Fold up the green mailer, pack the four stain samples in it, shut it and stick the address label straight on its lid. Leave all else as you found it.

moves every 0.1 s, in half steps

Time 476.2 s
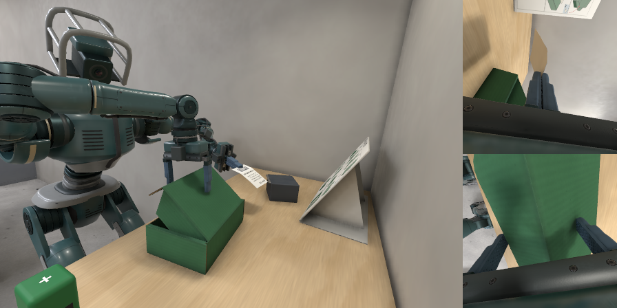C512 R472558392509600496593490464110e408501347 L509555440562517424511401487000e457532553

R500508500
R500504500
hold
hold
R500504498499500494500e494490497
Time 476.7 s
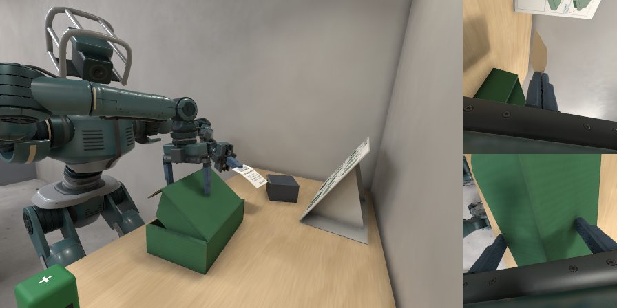C512 R472559392510599496592489464110e408501347 L509555440562517424511401487000e457532553

R500506498497500490497
R502504498497500492500
R504502498498500496494
R504502498499500494500
R502506498497500492490
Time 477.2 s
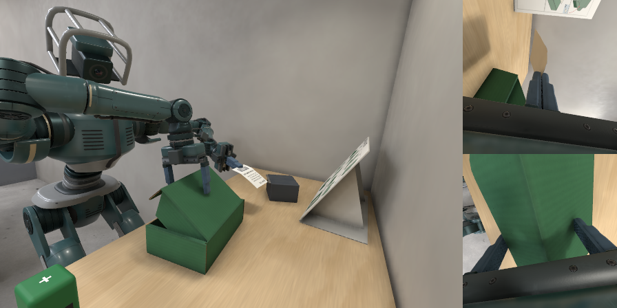C512 R473560391519598493591480464100e406499346 L509555440562517424511401487000e457532553

R506508499495500487490
R502516500493500485490
R504516498494498483500
R502520498493498485500
R506516497494500483497
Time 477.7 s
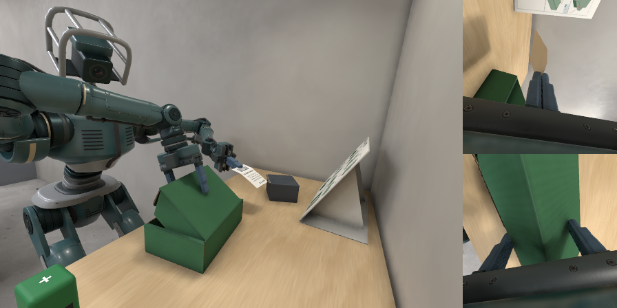C512 R474562391536592486586462466085e404498344 L508555440562517424511401487000e457532553

R506514497494500481490
R506512497492500479500
R504516498492500481492
R508512497492500479500
R506514497492500479497
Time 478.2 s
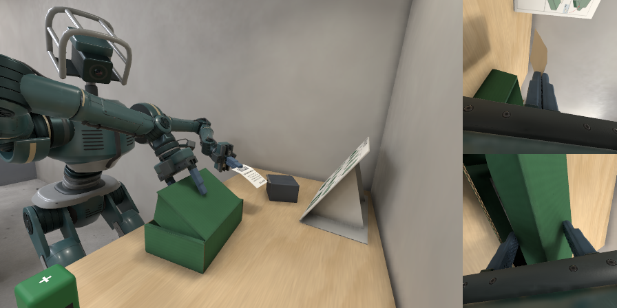C512 R476564390554581479576442470069e403498344 L509555440562517424511401487000e457532553

R506510497490500477500
R506510497492500479492
R506508499492500479500
R502510500494500483500
R504508498493500485500e506504505
